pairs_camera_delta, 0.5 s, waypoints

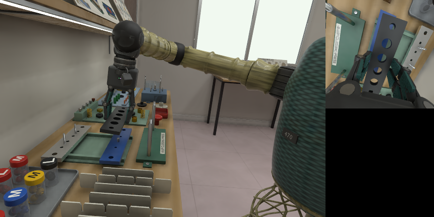R -138 18 612, -18 94 29, -98 -17 -7, 52. Base. Camera 315, 7 -95 -30

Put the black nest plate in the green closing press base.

position x=+67 y=-54 z=+23 rotation rx=+0.3 ry=+3.1 rz=-5.3 grip=-10 | base forward=+0 left=+0 turn_left=+0.0
